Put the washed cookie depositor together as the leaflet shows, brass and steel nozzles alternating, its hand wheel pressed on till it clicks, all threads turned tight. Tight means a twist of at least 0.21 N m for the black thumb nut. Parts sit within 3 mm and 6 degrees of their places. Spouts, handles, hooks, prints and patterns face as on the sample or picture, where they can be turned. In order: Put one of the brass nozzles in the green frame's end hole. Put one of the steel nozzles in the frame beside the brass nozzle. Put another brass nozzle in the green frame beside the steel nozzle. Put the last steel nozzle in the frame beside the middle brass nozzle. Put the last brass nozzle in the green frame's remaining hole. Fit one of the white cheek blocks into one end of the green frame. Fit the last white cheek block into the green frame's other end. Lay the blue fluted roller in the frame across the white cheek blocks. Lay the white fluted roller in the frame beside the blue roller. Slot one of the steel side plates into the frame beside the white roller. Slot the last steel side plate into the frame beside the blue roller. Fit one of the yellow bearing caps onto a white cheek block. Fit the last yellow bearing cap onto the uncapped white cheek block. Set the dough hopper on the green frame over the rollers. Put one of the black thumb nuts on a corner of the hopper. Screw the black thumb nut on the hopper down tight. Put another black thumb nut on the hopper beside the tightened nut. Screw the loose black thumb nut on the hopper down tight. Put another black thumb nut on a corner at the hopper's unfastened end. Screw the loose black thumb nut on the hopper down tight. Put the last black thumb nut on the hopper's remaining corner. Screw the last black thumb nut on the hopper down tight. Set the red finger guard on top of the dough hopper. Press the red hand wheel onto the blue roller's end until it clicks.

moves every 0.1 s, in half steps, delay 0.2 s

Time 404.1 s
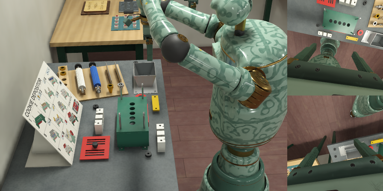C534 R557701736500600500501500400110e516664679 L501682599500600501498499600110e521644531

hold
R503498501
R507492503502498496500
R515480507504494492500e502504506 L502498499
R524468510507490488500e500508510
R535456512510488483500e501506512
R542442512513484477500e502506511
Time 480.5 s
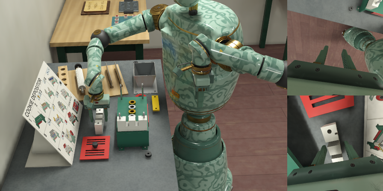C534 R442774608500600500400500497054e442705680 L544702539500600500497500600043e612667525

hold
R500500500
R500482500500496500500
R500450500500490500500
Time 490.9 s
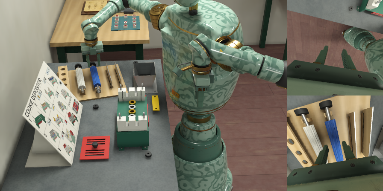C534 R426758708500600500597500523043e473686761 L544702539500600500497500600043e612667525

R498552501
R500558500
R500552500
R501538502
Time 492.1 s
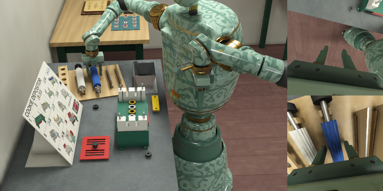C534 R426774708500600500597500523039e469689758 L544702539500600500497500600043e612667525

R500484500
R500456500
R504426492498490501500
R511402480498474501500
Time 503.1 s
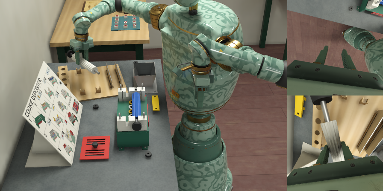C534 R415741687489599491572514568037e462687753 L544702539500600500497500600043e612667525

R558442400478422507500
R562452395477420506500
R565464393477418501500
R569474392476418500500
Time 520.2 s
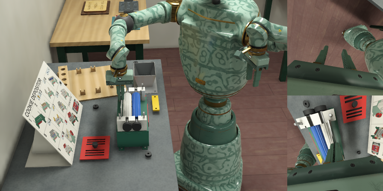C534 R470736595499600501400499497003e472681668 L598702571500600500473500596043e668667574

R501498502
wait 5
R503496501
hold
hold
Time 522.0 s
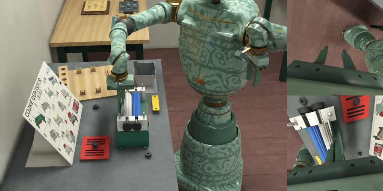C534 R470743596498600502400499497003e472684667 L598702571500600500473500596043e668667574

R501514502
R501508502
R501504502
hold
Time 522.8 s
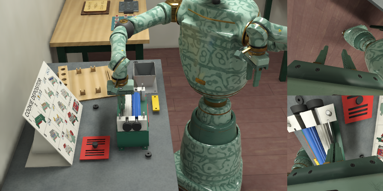C534 R470748596498600501400499497003e472688668 L598702571500600500473500596043e668667574

hold
R501496502500500500500
R501470504
R499438513
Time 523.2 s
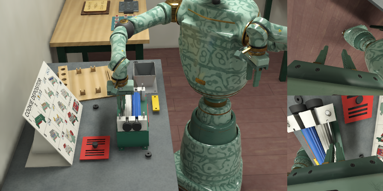C534 R470748596498600502400498497007e473688667 L598702571500600500473500596043e668667574

R497426548500498500500
R494436587500494500500
R489458614500494500500
R486480626501494497500e447496621
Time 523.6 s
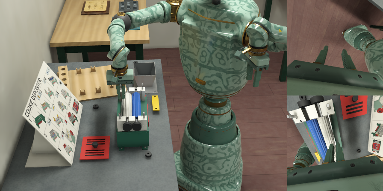C534 R469738600498600502400498496007e469682672 L599702570500600500473500596043e668667574

R487492630501494497500e458504626
R488494632502494499500e470500627
R490494630502494499500e482502626
R488498632502492499500e493504628
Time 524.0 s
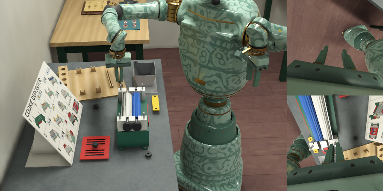C534 R466732629498600501400498491007e457679698 L598702571500600500473500596043e668667574

R487502630502492499500
R489508629502494499500
R489520629501494497500
R489530629501492497500
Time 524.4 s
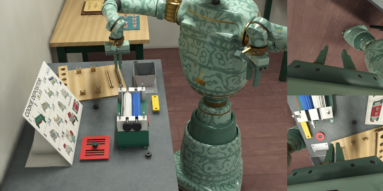C534 R463732657498600500401499486007e456680726 L598702571500600500473500596043e668667574

R490542623502492499500
R489552619502494499500
R489562612502496499500
R491566601500496500500
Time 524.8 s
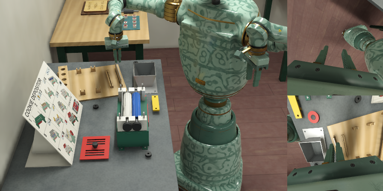C534 R461739684500600500402500481007e464684754 L598702571500600500473500596043e668667574

R496568568
R498562533501498502500
R500536510
R499512503
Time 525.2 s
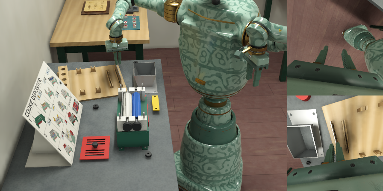C534 R459754702500600500402500478007e477687771 L599702571500600500473500596043e668667574

hold
hold
hold
hold
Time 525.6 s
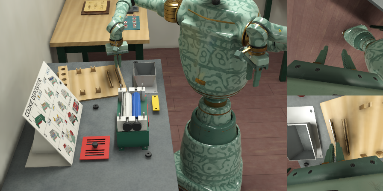C534 R459757702500600500402500478007e477687771 L598702571500600500473500596043e668667574

R499498498
R499498498
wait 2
R499526498499498498517
R497550499
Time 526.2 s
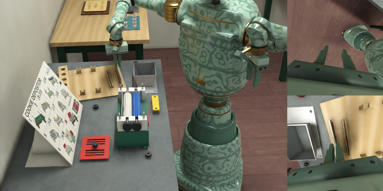C534 R459757702500600500402500478007e477687771 L598702571500600500473500596043e668667574

R498548501
R501534502
R501516502
hold
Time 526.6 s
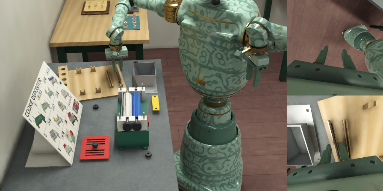C534 R458764702501600500403500477024e476688769 L598702571500600500473500596043e668667574

R500500500
hold
R500496500
R500478500
R500460500
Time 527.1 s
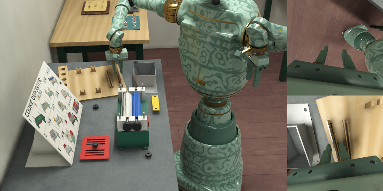C534 R458767702500600500403500477024e475688769 L598702571500600500473500596043e668667574

R501454502
R500458500
R500476500
R500492500502500499500
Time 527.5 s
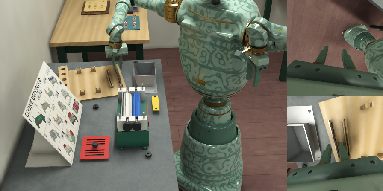C534 R458759702500600499403500477024e477687771 L598702571500600500473500596043e668667574

hold
hold
hold
hold
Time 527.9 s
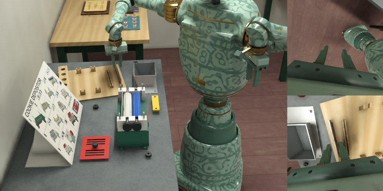C534 R458757702501600500403501477024e477687771 L598702571500600500473500596043e668667574

hold
R501500502
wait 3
R500524500
R501548502
R501548502
R500532500499500503500
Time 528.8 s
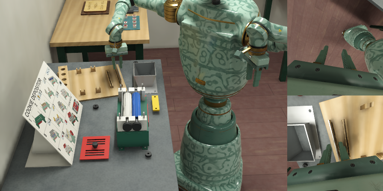C534 R458759702501600500403501477024e477687770 L599702571500600500473500596043e668667574

R500516500
hold
hold
hold
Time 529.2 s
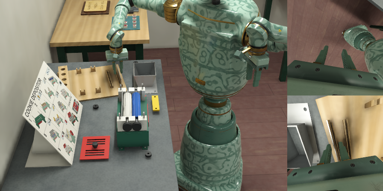C534 R458767702500600500403500477024e475688769 L598702571500600500473500596043e668667574

R500498500500500500476
hold
hold
hold
R500484500500500500500
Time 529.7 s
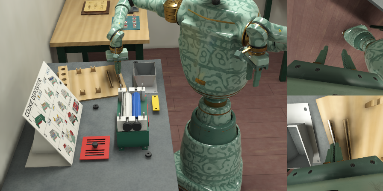C534 R458767702500600500403500477003e475688769 L598702571500600500473500596043e668667574

R500456500
R502426492
R507402478500502500500
R513396459500504500500
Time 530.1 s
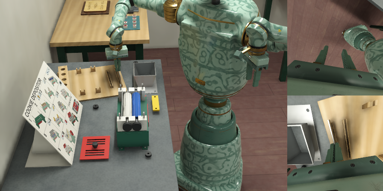C534 R458761702500600500403500477003e476687770 L598702571500600500473500596043e668667574

R520404438500504500500
R522414422502504499500
R525420415500504500500e443478420
R527428411500504500500e447468412
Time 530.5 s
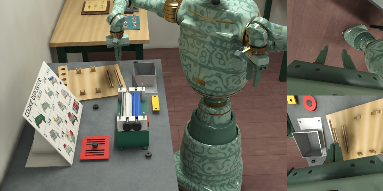C534 R462740692500600500402500480003e473686766 L598702571500600499473501596043e668667574

R529434408500506500500e453466399
R530444402500506500500e459470397
R531454396500506500500e468470389
R533468393499506498500
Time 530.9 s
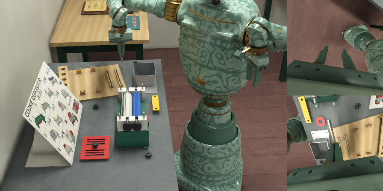C534 R467725672500600501401500484003e461680746 L598702571500600500473501596043e668667574

R534480390497504499500
R534492387498504501500
R534498387500506500500
R534504387500506500500
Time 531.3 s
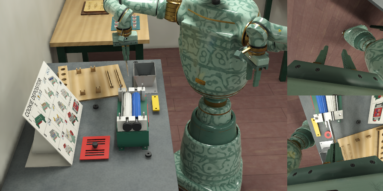C534 R475719648500600500401500488003e456675721 L598702571500600499473501596043e668667574

R534508387498506501500
R533512388498506501500
R533514388497504499500
R534520390497504499500
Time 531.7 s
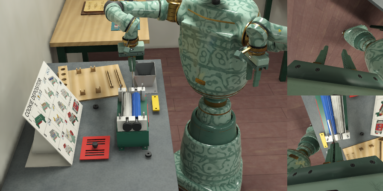C534 R482719627500600501400500493003e459674695 L598702571500600499473501596043e668667574

R532528394498504501500
R523538414
R512552450498502501500
R502548482
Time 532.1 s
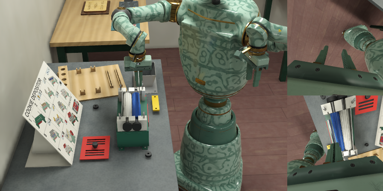C534 R489724603500600501400500496003e469675672 L598702571500600499473501596043e668667574

R498524497
hold
hold
R501502504504500502500
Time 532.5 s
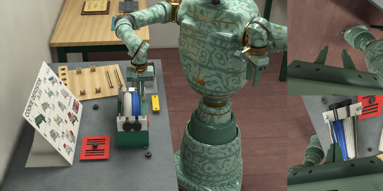C534 R491732596500600500400500497003e473680667 L598702571500600500473501596043e668667574

R502506506507500503500
R502506503
R501506502
R502504503
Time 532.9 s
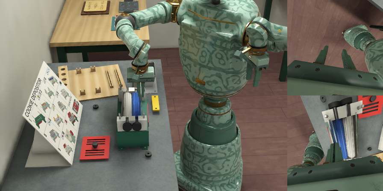C534 R491733596498600503400499497003e474680666 L598702571500600500473500596043e668667574

R502502503
hold
hold
R498498501
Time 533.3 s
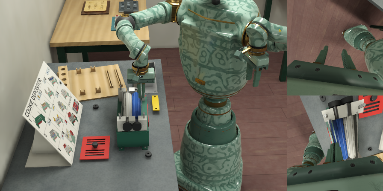C534 R491734596498600503400498497003e474681666 L598702571500600500473500596043e668667574

R497500499
hold
R500500500
hold
R502500499
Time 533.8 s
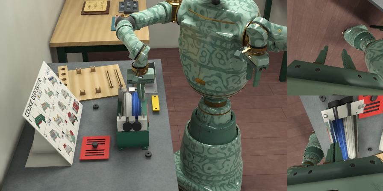C534 R491735596499600503400499497003e474681666 L598702571500600500473500596043e668667574

R503500498498502501500
R503498501
R501498502497500499500
hold
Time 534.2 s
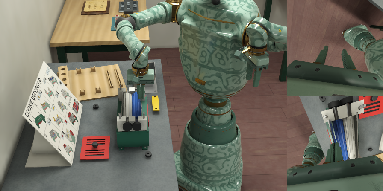C534 R491735596498600502400498497003e474682665 L598702571500600500473500596043e668667574

R500498500498498501500
R498498501
R500498500500498500500
R501500502
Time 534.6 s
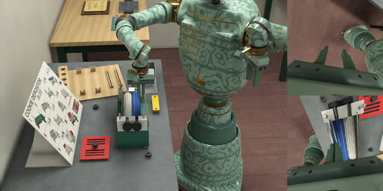C534 R491735596498600501400498497003e473682666 L598702571500600500473500596043e668667574

R501502502498500501500
R499502503
hold
hold
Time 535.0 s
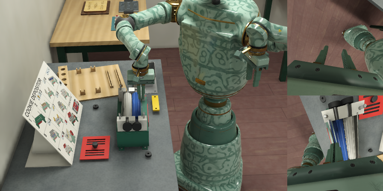C534 R491736596498600500400498497003e473682666 L598702571500600500473500596043e668667574

R501498502
hold
R501498502
R501498502502500499500
R501502502504500499500
R501522502
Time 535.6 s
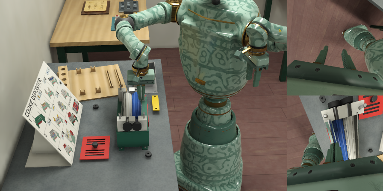C534 R491736596498600500400498497003e473682667 L598702571500600500473500596043e668667574

R500542500
R498544501
R499534503
R499522503
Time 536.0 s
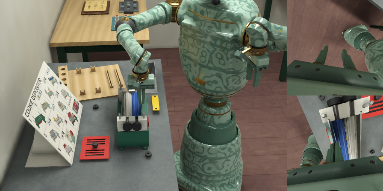C534 R491741596498600502400498496003e474685666 L598702571500600500473500596043e668667574

R501514502
R501510502
hold
R499504503
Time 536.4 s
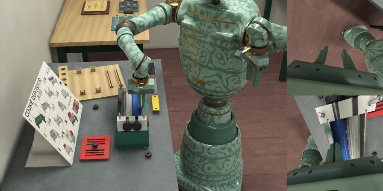C534 R491748596498600502400498497003e474689666 L598702571500600500473500596043e668667574

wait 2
R499504503500500500510
R499504503500500500506
hold
R498504501
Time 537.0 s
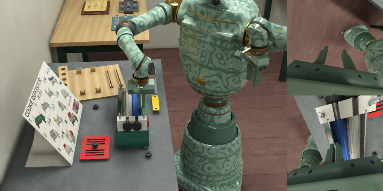C534 R491748596498600502400498497012e474689666 L599702571500600500473500596043e668667574

R500488500
R502460503
R520448515499500503500e495476503
R551460540500500507500
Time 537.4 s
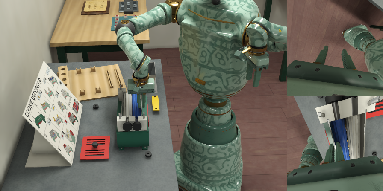C534 R491746596498600502400498497007e473689666 L598702571500600500473500596043e668667574

R574490559500500510500
R576524569501500512500
R566546579501500512500
R552552590500500510500
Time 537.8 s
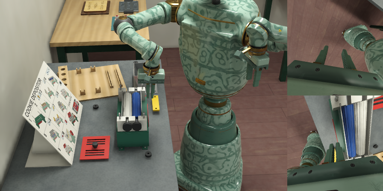C534 R502741606492600501400492497007e471685669 L599702571500600500473500596043e668667574

R529550599500500510500
R503550604501500512500
R486552604501500512500e470528555
R479556601500500510500e471532561
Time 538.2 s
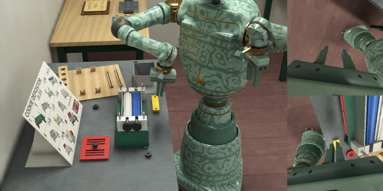C534 R511752625483599500401483497007e468690674 L598702571500600500473500596043e668667574

R481556578500502507500
R489556544501502504500
R497546517502500503500e501516504
R499522503
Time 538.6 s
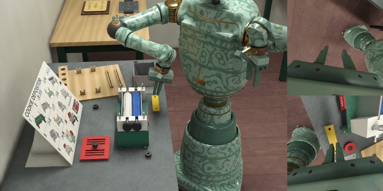C534 R507764644477597499403477498007e462696686 L598702571500600500473500596043e668667574

R500504500
hold
hold
R500524500500500500540
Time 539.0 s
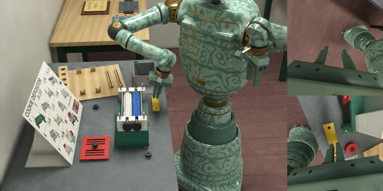C534 R507768644476597500403476497007e462698686 L598702571500600500473500596043e668667574

R497548499500500500540e504512495
R498548501500500500535e504510492
R500532500
R502518499
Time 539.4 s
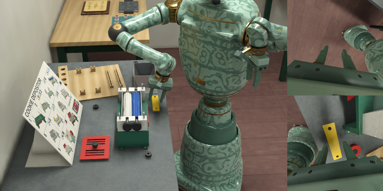C534 R506775644476597500403476497047e463700685 L598702571500600500473500596043e668667574

hold
R501500502
hold
hold
hold
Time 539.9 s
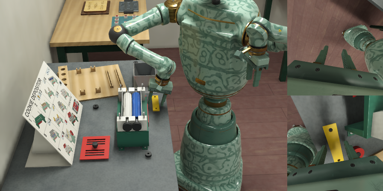C534 R506778644476597500403476497054e464702685 L598702571500600500473500596043e668667574

R500498500499500498466
hold
hold
hold
R501482502
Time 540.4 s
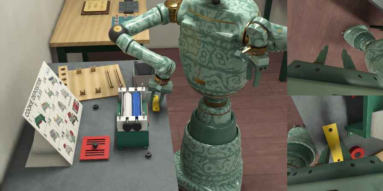C534 R506778644477597499403477497032e463702685 L598702571500600500473500596043e668667574

R501450502
R500418500
R500394500
R497382499501500502500
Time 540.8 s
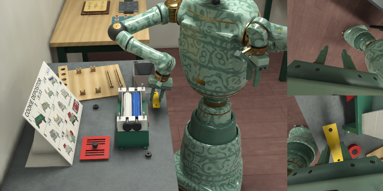C534 R507771644477597499403477497032e463699685 L598702571500600500473500596043e668667574

R496378498
R485382493
R468390485500500500500
R456412479500514500500
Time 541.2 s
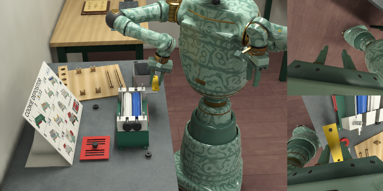C534 R506749644476597499403476497032e461683687 L598702571500600500473500596043e668667574

R450444476500538500500
R454472478501562502500
R460488484501582502500
R468496488501590502500
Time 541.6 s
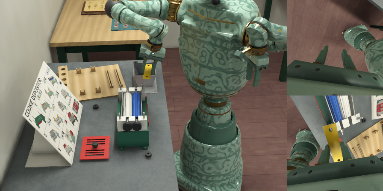C534 R496730640477597504404476516032e460672692 L598702571500600500473500596043e668667574

R472500488500592500500
R472500488500592500500
R472500488501592502500
R468502485501588502500
